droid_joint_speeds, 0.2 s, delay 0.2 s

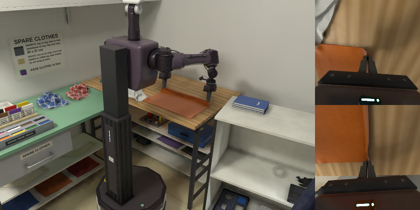R joints 90 28 -114 61 -73 14 33, 573 -244 858, -9 0 -100, 100 3 -9, 3. L joints 92 22 -116 68 -70 14 49, 557 167 858, -8 0 -100, 100 3 -8, 5. Torso joints 750. Base. Camera -1022 -1108 1661, 69 58 -43, 66 -76 2

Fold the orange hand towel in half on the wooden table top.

[0.00, 0.00, 0.00, 0.00, 0.00, 0.00, 0.00, 1.00, 0.00, 0.00, 0.00, 0.00, 0.00, 0.00, 0.00, 0.94, 0.000, 0.000, 0.000, 0.00]
